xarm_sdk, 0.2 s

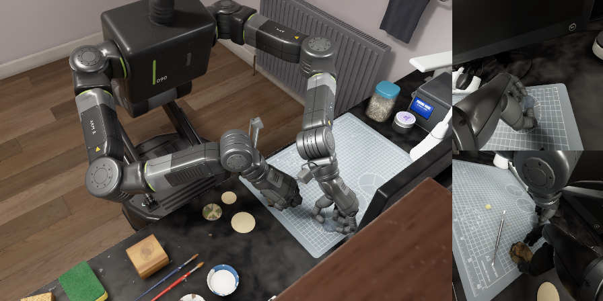R 616 9 22, -12 13 -98, 82 57 -3, 45, tips 15 17 125, 24 77 126, 6 77 125, -10 40 66, -22 39 60. L 753 63 -2, 10 -27 -96, -93 -37 0, 18, tips 17 -21 107, 18 -64 108, 6 -44 71, -10 -40 63, -21 -40 56. Camera 972 -411 794, -54 39 -74, 59 81 0
right.set_servo_cartesian([616.4, 9.1, 21.9, -178.4, -10.0, 124.7])
right.set_gripper_position(395)
right.move_thumb(15.1, 17.2, 124.5)
right.move_index(23.8, 76.7, 125.6)
right.move_middle(6.2, 76.9, 125.2)
right.move_ring(-9.7, 40.1, 66.1)
right.move_little(-21.6, 38.9, 59.7)
left.set_servo_cartesian([752.5, 63.4, -1.9, 179.8, -17.1, -68.3])
left.set_gripper_position(157)
left.move_thumb(16.9, -21.2, 106.5)
left.move_index(17.5, -64.1, 108.0)
left.move_middle(6.1, -43.7, 70.7)
left.move_ring(-9.7, -39.9, 62.7)
left.move_little(-21.3, -39.6, 56.3)

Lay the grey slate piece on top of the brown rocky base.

right.set_servo_cartesian([616.9, 9.2, 21.5, -178.4, -10.0, 124.7])
right.set_gripper_position(394)
right.move_thumb(15.2, 16.9, 124.6)
right.move_index(23.7, 76.7, 125.6)
right.move_middle(6.2, 76.4, 125.4)
right.move_ring(-9.8, 40.1, 66.6)
right.move_little(-21.5, 39.0, 59.7)
left.set_servo_cartesian([753.3, 63.6, -5.3, 179.9, -17.0, -68.3])
left.set_gripper_position(125)
left.move_thumb(16.6, -23.0, 106.2)
left.move_index(17.7, -60.3, 106.9)
left.move_middle(6.1, -43.7, 68.4)
left.move_ring(-9.8, -41.2, 59.8)
left.move_little(-21.3, -40.6, 54.7)
